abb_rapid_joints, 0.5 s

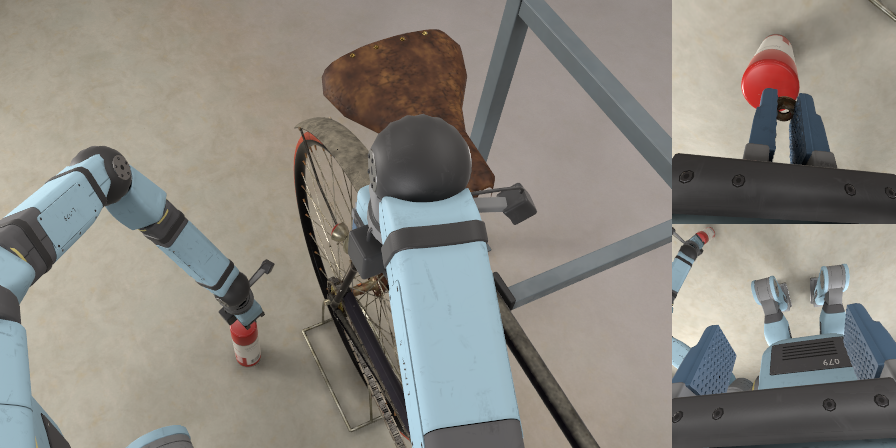R joints 125 9 -83 75 -58 109 -106, 510 23 1146, 0 0 -100, 0 -100 0, 94. L joints 54 49 -120 70 58 -26 73, 471 509 236, 15 8 -98, 32 -95 -3, 15. Torso joints 21. Camera 299 -262 1751, 25 50 -83, 91 -42 3
T_ROB_R: MoveAbsJ [125.2,9.2,-83.3,75.4,-57.8,108.9,-106.2], vmax, fine, tool0;
T_ROB_R: g_MoveTo 94.0;
T_ROB_L: MoveAbsJ [54.0,48.7,-120.4,70.3,57.5,-26.1,72.5], vmax, fine, tool0;
T_ROB_L: g_MoveTo 14.7;
Set_torso [21.0];

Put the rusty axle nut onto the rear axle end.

T_ROB_L: MoveAbsJ [47.8,51.9,-109.7,79.3,12.9,-36.4,95.6], vmax, fine, tool0;
T_ROB_L: g_MoveTo 0.0;
